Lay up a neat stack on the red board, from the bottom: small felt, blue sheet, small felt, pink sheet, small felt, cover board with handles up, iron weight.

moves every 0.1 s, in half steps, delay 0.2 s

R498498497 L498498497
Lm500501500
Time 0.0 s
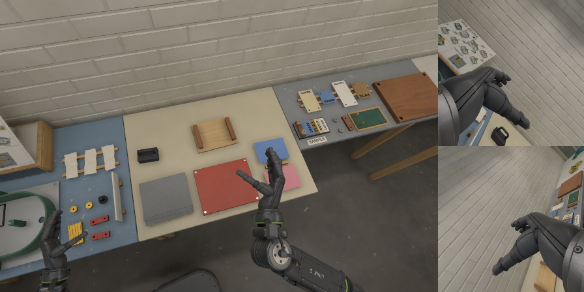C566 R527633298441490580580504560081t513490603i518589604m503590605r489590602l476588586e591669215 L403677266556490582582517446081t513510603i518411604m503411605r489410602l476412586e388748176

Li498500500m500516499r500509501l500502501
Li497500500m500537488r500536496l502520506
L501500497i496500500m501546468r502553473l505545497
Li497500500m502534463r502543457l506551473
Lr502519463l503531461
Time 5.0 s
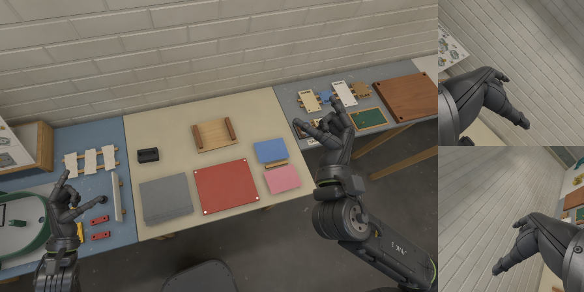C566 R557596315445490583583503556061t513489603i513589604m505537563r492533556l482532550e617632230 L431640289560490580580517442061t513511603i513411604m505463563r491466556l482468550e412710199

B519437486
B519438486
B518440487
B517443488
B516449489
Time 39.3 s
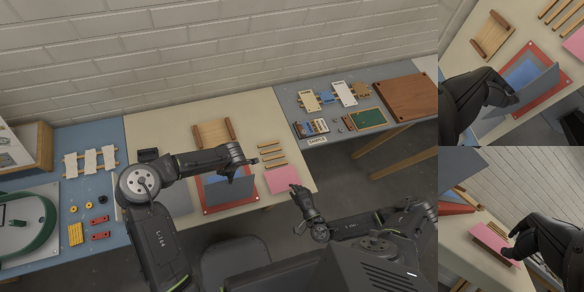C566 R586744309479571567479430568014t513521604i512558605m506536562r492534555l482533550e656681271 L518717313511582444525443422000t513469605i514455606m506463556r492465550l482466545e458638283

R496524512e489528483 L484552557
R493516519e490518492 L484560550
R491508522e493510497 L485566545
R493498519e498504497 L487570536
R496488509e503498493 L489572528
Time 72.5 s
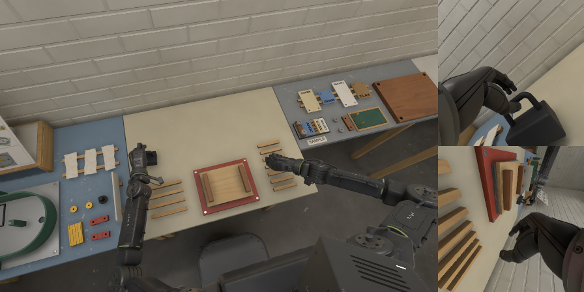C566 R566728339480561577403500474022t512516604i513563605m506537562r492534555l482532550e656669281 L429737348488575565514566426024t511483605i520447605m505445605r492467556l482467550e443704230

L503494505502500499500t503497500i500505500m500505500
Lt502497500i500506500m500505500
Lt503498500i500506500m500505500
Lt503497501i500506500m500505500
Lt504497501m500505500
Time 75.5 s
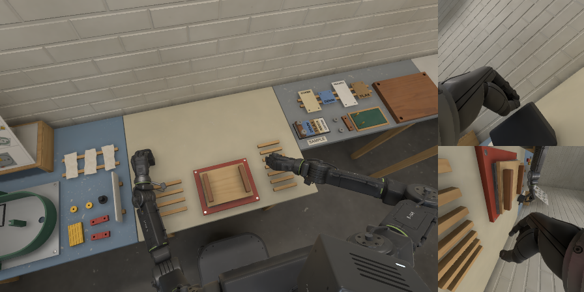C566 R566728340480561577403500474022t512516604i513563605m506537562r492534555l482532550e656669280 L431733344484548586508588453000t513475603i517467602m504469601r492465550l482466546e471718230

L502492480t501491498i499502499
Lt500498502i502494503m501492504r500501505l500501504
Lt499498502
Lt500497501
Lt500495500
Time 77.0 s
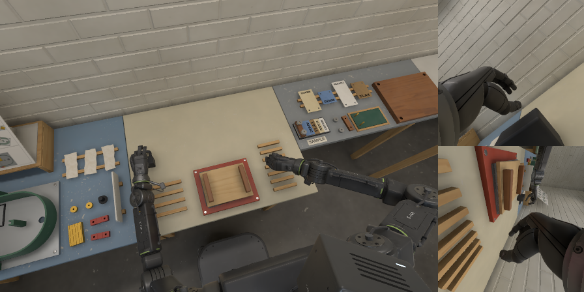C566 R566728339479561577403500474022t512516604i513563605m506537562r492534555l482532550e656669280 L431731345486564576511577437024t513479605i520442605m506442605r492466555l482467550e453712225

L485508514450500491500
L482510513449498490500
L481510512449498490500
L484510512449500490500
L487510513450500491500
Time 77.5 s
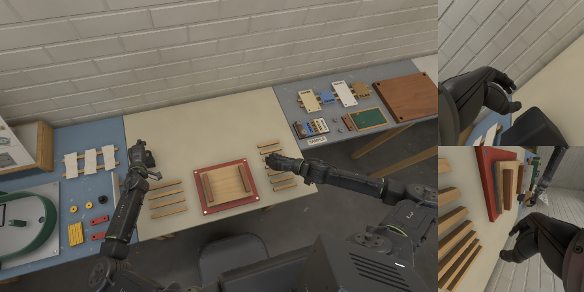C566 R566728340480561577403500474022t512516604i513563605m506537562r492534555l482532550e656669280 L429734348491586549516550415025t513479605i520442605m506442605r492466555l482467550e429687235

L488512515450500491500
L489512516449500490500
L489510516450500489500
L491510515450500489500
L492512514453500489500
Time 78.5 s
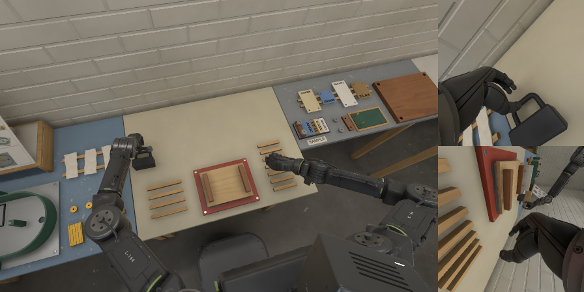C566 R566728340480561577403500474022t512516604i513563605m506537562r492534555l482532550e656669280 L424740353503599488519487403025t513479605i520442605m506442605r492466555l482467550e435669265

hold
hold
hold
L501512497
L500526496500498500500
L500538493
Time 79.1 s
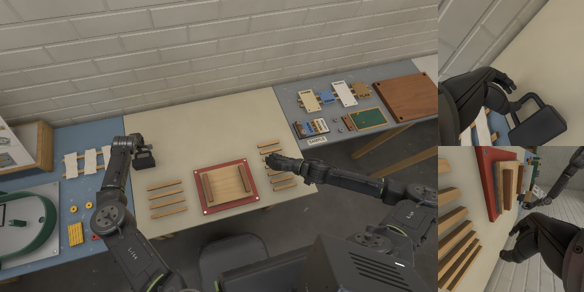C566 R566728340480561577403500474022t512516604i513563605m506537562r492534555l482532550e656669280 L424741353503599486519486403025t513479605i520442605m506442605r492466555l482467550e436669266

L499542491498496501500
L499538494
L501534494
L501522494
hold
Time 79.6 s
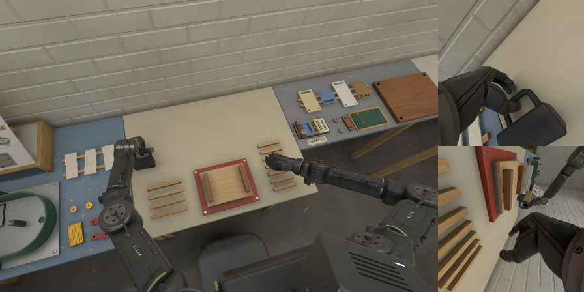C566 R566728340480561577403500474022t512516604i513563605m506537562r492534555l482532550e656669280 L424749352503599485521485403025t513480605i520442605m506442605r492466555l482467550e440674268

L501502497
hold
hold
hold
L500498496t500494500i500505500m500506500
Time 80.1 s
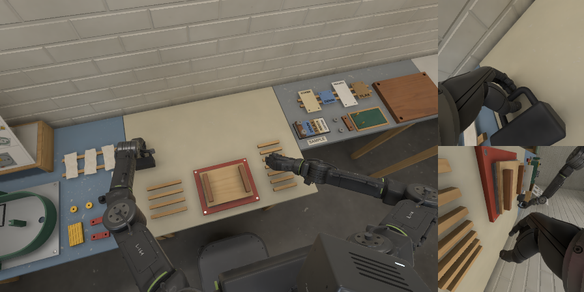C566 R566728340480561577403500474022t512516604i513563605m506537562r492534555l482532550e656669280 L424751352503599485521485403025t513480605i520442605m506442605r492466555l482467550e441675268

L501498494
L500498493t500495500i500506500m500506500
Lt500495500i500506500m500506500
L501498494t500495500i500506500m500506500
Lt500497500i500506500m500506500
Lt500501500i500506500m500506500
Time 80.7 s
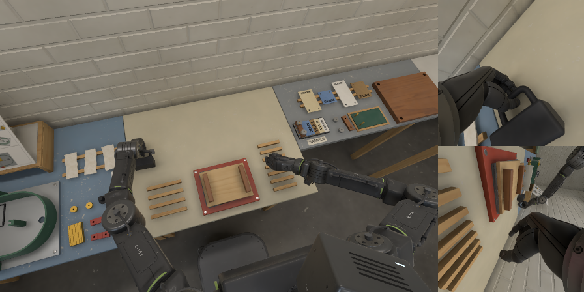C566 R566728340480561577403500474022t512516604i513563605m506537562r492534555l482532550e656669280 L424751351503599485521485403009t513472605i520450606m506452606r492466555l482467550e441675268

L501498497i499506500m500505500
Lt501488496i498505498m499504497
Lt503472488i497511494m498511493r500500498l500500498
Lt505461478i496516490m498516489l501500498
Lt506462475i496516490m498514490r500500498
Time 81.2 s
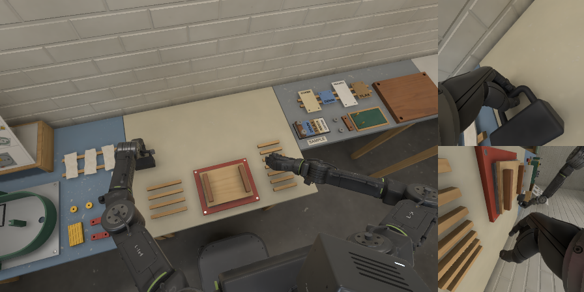C566 R566728340480561577403500474022t512516604i513563605m506537562r492534555l482532550e656669280 L424751351503599485521485403000t513468604i519460604m505461603r492466555l482467549e440675267

Lt505465477m498511492r500500498l501500498
Lt505468479i495519489m499510493r500500498
L501490497503500501500m499510493r500500498l500500498
L503484493508500502500i495520488r500500498l500500498
L503476486518500505500i494521487m499511492r500500498
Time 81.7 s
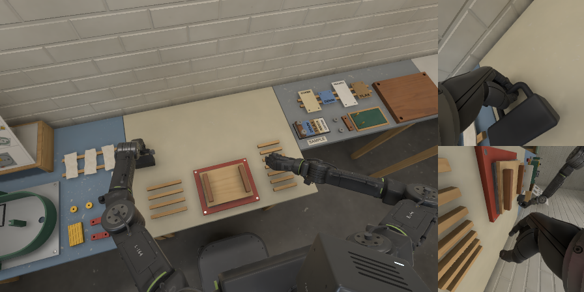C566 R566728340480561577403500474022t512516604i513563605m506537562r492534555l482532550e656669280 L424751351503599485521485403000t513462602i519458604m504465601r492466551l483467546e440675267

L504468476528500506500t505470480r500500498l500500498
L506462468536500508500r500500498l500499498e433478424
L508460460542500507500i494521487r500499498
L511460453545502507500m499510493
L515464448548502508500t505472481i494522487m499509494l500499500
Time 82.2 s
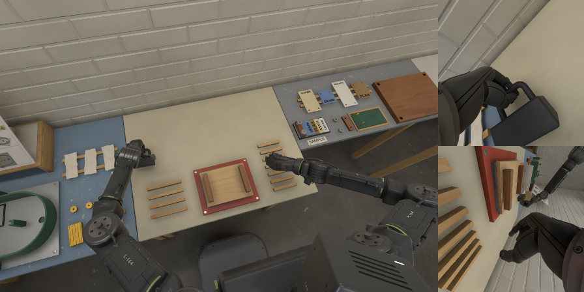C566 R566728340479561577403500474022t512516604i513563605m506537562r492534555l482532550e656669280 L424745348498600504522505403000t513460601i520458604m504466599r492466548l482466543e429671255

L515468445548502508500r499499499
L515472445549500510500m499508495l500499500
L514476444549500510500i494522486
L514480447549500510500t505471481r500499500
L512484448546502509500e522562408
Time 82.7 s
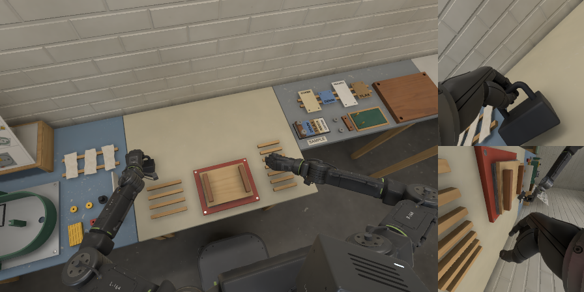C566 R566728339480561577403500474022t512516604i513563605m506537562r492534555l482532550e656669280 L427740338492593537520538409000t513461601i519459604m504468599r491465547l482465543e423679232

L512486448541500509500m499507495
L511490450536500508500
L509494459529500508500
L504496472519500504500
Li494522486
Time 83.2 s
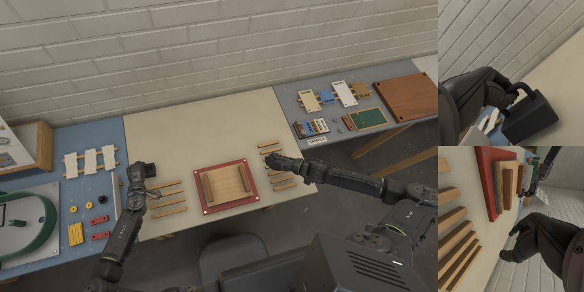C566 R566728339480561577403500474022t512516604i513563605m506537562r492534555l482532550e656669280 L429739330487578561517562424000t513461602i519459604m504468599r492464547l482465543e430693215

L500494493504500502500
Lm499506496
Li494522485
hold
L503488493
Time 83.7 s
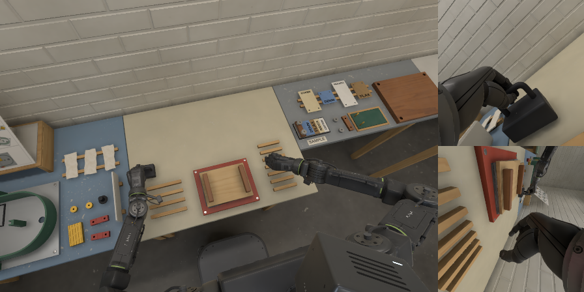C566 R566728340480561577403500474022t512516604i513563605m506537562r492534555l482532550e656669280 L429739328486575565516566427000t513461602i519459604m504468599r492464547l482465543e434696212

L504470495
L511450495
L531422493i494522485
L555398487
L583398481t506471481
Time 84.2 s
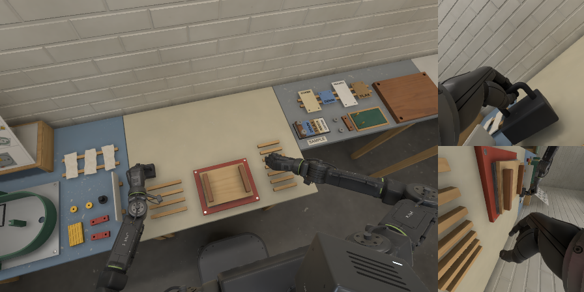C566 R566728340480561577403500474022t512516604i513563605m506537562r492534555l482532550e656669280 L430734328486575565516566427000t513461602i519460604m504468599r492464547l482465543e430692212

L605410479500498500500
L620432477i494523485e498498515
L630444477e515522524
L634458477e528540530
L637468478499498498500i493523484e542556533
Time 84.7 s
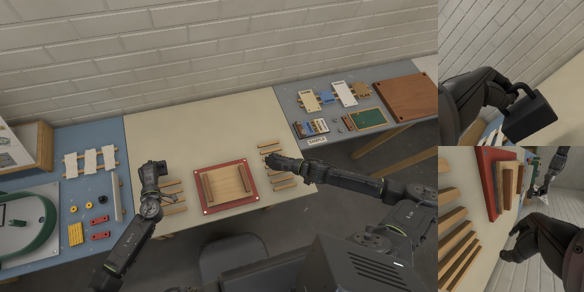C566 R566728340480561577403500474022t512516604i513563605m506537562r492534555l482532550e656669280 L450718325485575565517566427000t513461602i519459604m504468599r492464547l482465543e426687213

L637478478t506471482e555566539
L637484478500498500500e568572540
L637490478i493523484e578576538
L637494478500498500500e590576538
L637498478e609578526
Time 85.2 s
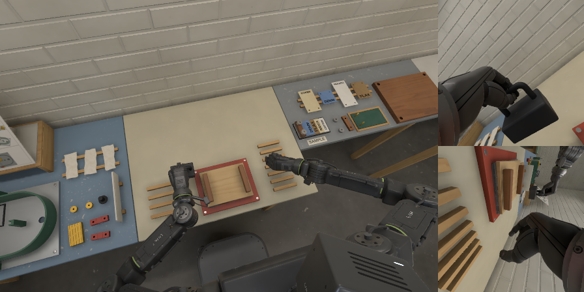C566 R566728340480561577403500474022t512516604i513563605m506537562r492534555l482532550e656669280 L478714321484575564518566427000t513461602i519460604m504468599r492464547l482465543e438701220

L637502478e634582506
L634508477500498500500e649578489
L630512477e655566476
L610512480e627544480
L585510485i493524483m499505496
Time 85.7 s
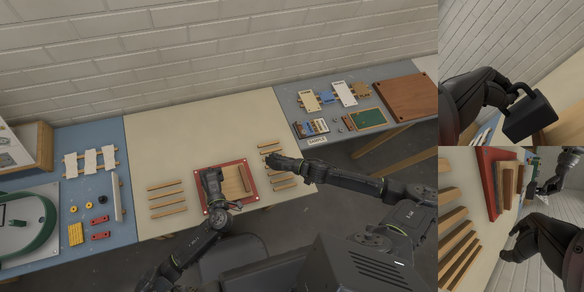C566 R566728340480561577403500474022t512516604i513563605m506537562r492534555l482532550e656669280 L507717318483575564519566428000t513461602i519460604m504468599r492464547l482465543e465718221

L549504488
L522500491
hold
hold
hold
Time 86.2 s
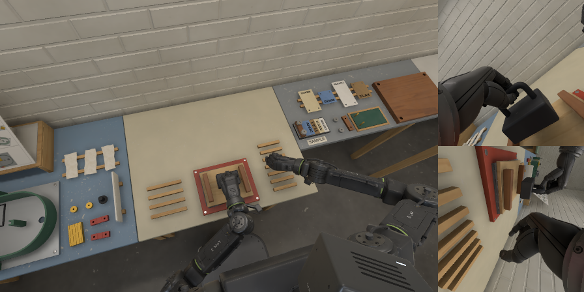C566 R566728340480561577403500474022t512516604i513563605m506537562r492534555l482532550e656669281 L518719316482575564519566428000t513461602i519460604m504468599r492464547l482465543e477721219

Lm499505497
L500502496
L500520496499500498500
L500536496t506472482
L499542494i493525482
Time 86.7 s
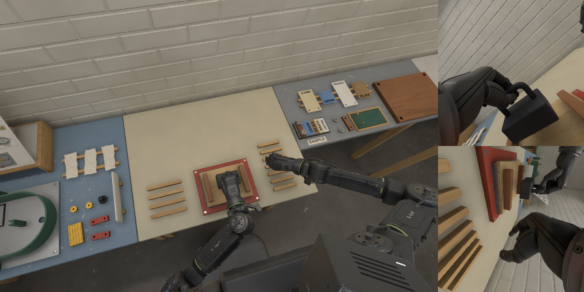C566 R566728340479561577403500474022t512516604i513563605m506537562r492534555l482532550e656669280 L518721316483575564519566428000t513461602i519460604m504468600r492464547l482465543e477721219

L499538494
L499530494
L500518496
Lt506472483
hold
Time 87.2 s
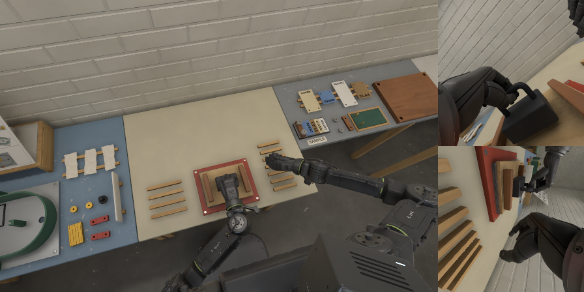C566 R566728340479561577403500474022t512516604i513563605m506537562r492534555l482532550e656669280 L518730316483575564519566428000t513461602i519460604m504468600r492464547l482465543e476721217

hold
hold
hold
Li493525481
hold
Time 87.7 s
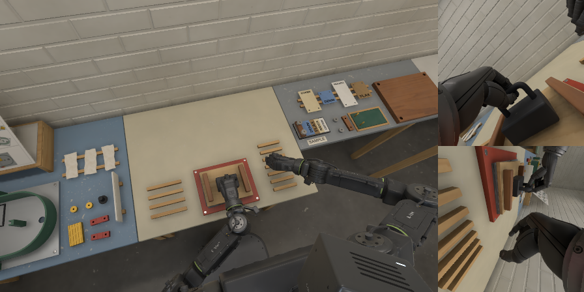C566 R566728340479561577403500474022t512516604i513563605m506537562r492534555l482532550e656669280 L518730316483575564519566427000t513461602i519460604m504468600r492464547l482465543e476721217

hold
L500496496
L500500496
Li493525481
L500500496
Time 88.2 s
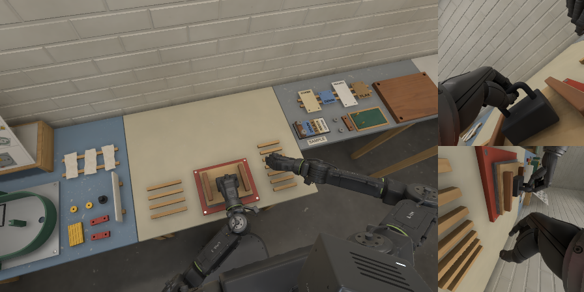C566 R566728340479561577403500474022t512516604i513563605m506537562r492534555l482532550e656669280 L518730316483575564520566427000t513461602i519460603m504468600r492464547l482465543e476721217

L500500496
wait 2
L500504496t504480490i494519488m500503498
L500502496t501494497i498506497m500501499
Lt500501500i500499500m500499500
L499498494t500502500
Lt500503500i500500499m500498500
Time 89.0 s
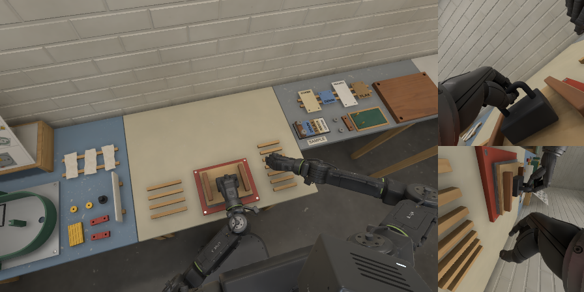C566 R566728340479561577403500474022t512516604i513563605m506537562r492534555l482532550e656669281 L518731316483575564520566427000t513461602i520458604m504467599r492464547l482465543e477721217

L500496493t500503500i499500499m500497500
L499494491t499508501i500495499m501490502r500500501l500500501
L501488487t499516503i501489501m501480504r500502503l500502502
L501478478t499523503i501484501m502468504r500503504l501502505
L495468470t499522502i500482501m501474503r500501505l500501503
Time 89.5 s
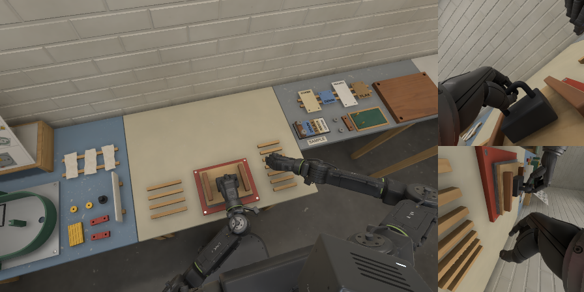C566 R566728340479561577403500474022t512516604i513563605m506537562r492534555l482532550e656669281 L518730316483575564519566427000t514465602i520453604m504461600r492464548l482465544e476721216

L464466466t500513501m500486502e462490477
L426468469i499493500r500499503l500500501e430480471
L392474478m500500501r500500502e405470472
L374480492l500500501e394460474
L369484502l500500501e395452479
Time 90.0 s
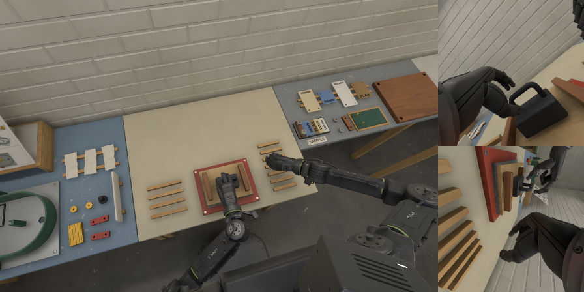C566 R566728340479561577403500474022t512516604i513563605m506537562r492534555l482532550e656669281 L511724310483575564519566427043t513489605i520433605m505432605r492466554l482466548e467718211

L368486512r500500501l500500501e399446486
L371488517e404442490
L378490520l501500501
L397492520
L421492517
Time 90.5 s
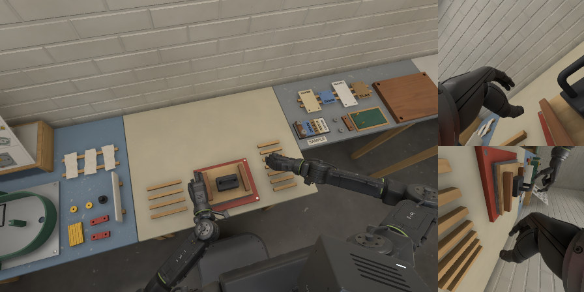C566 R566728340479561577403500474022t512516604i513563605m506537562r492534555l482532550e656669281 L485722312484575564519566427044t513489605i520433605m506432605r492466555l482467549e446707208

L453496511l500501501
hold
L493498500
hold
hold
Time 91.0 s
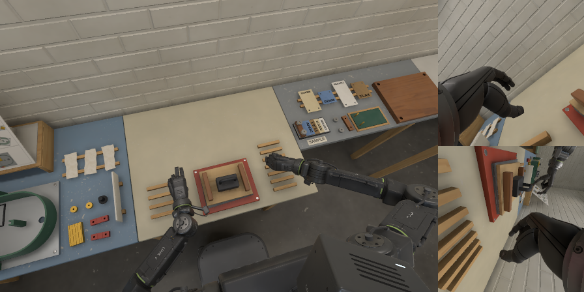C566 R566728340480561577403500474022t512516604i513563605m506537562r492534555l482532550e656669281 L472721315484575564519566427044t513489605i520433605m506432605r492466556l482467550e440702207

hold
hold
hold
hold
hold
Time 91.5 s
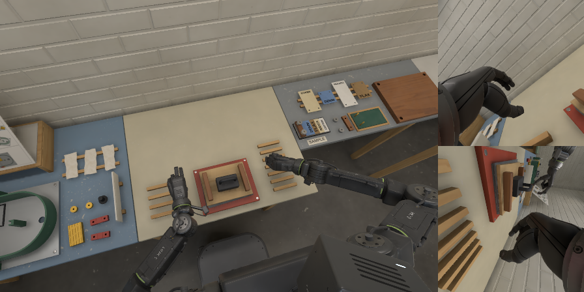C566 R566728340480561577403500474022t512516604i513563605m506537562r492534555l482532550e656669281 L471721315483575564520566427044t513489605i520433605m506432605r492466556l482468550e440702207

hold
hold
hold
hold
hold
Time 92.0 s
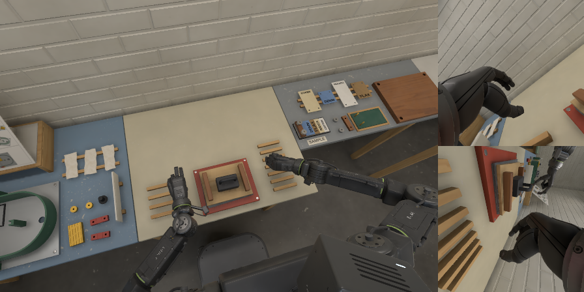C566 R566728340480561577403500474022t512516604i513563605m506537562r492534555l482532550e656669281 L471721315483575564520566427044t513489605i520433605m506432605r492466556l482468550e440702207

done
